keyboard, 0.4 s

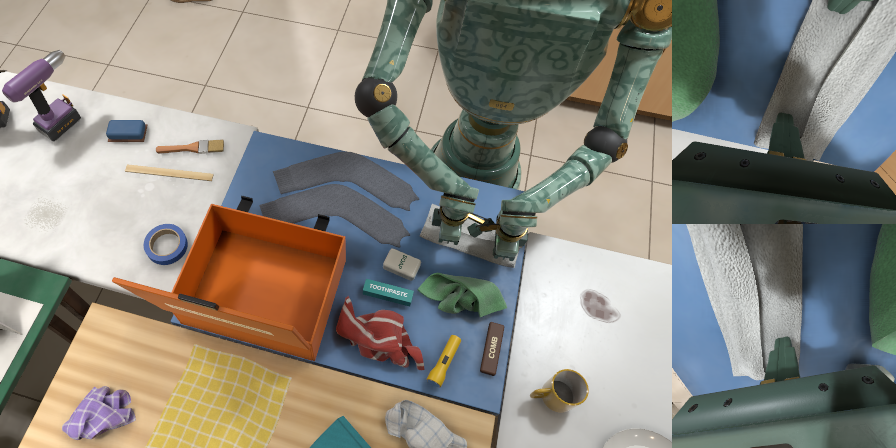R 255 1348 692, 1 100 5, -19 5 -98, 0. L 381 1349 648, 0 100 4, 18 -4 98, 0. Base. Camera 1368, -2 88 48, 100 2 0

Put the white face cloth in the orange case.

R> d1 w1 i6 l1 z15 L> w2 i6 l1 z15
